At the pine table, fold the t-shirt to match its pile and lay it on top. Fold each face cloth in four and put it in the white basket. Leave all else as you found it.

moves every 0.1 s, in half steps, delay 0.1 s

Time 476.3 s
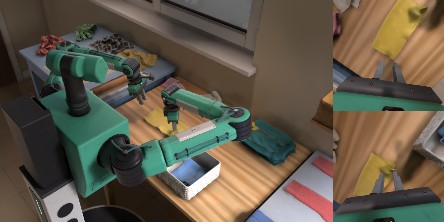C538 R513758546510599514495514401026e564687467 L471751586523597504465511407026e372699618

R509504514493462501500 L492478535487478500500
R509504514493462501500 L492480538487478500500
R509506514493460501500 L489482540487476500500
R510506515493460501500 L487482544487476500500
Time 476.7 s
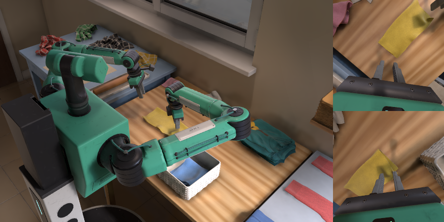C538 R515759549505599510523508403026e564688469 L469747593522597498481502402026e367698617

R508508516493460501500 L487486547487476500500
R509508518493460501500 L486488550487476500500
R509510518491462502500 L486490553487478500500
R509512518491462502500 L486490553487478500500
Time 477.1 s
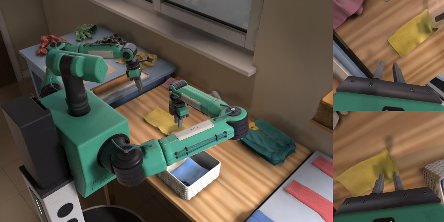C538 R517761553502600505550503414026e563690472 L466745604523597492498492400026e361698616

R507510515496468501500 L490494544490482500500
R506508511497478500500 L491496533493486501500
R504504505498488501500 L494496515
hold
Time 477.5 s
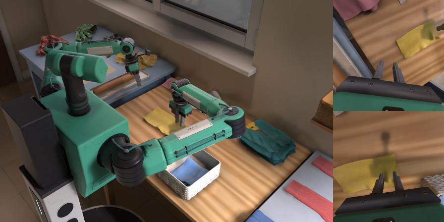C538 R519763557500600500568500427026e561692476 L464744614524596488512484402026e358699615

L500498497
hold
R500498497500500500519 L502498499
R499500496 L505498509500498500500
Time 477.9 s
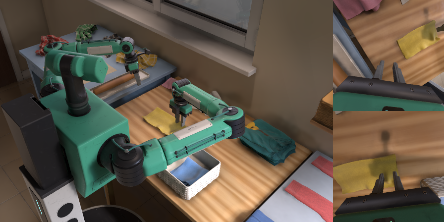C538 R519764557499600500570500428026e561693476 L464744614524596488512484402026e358699615

R497504497e500504500 L509500521501494502500e514494504
R496506498e497500505 L518502535503490500500e522494508
R495508497 L524502545503488500500e526498507
R495508497 L524504552503488500500e532498508
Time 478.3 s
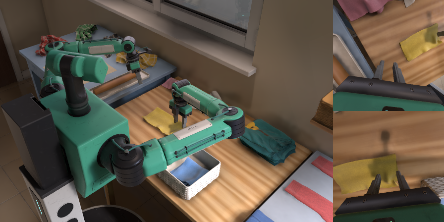C538 R518765557499600500570500428045e561693476 L466744619524596489516485402026e360698616

R495510497 L524504552503488500500
R495508497 L526502551503488500500
R493508495 L525504549503488500500
R495510497 L523504551506488501500
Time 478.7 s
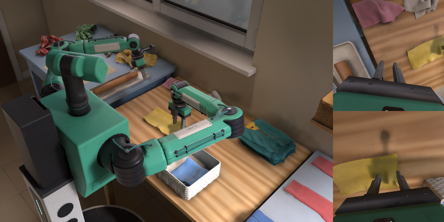C538 R517767557500600500570500428045e560693477 L471745630524597492525486404026e366698617

R495510497 L524504552506488501500
R495508497 L524502552503488500500
R495508497 L525502549503488500500
R495506497 L520500540503490500500
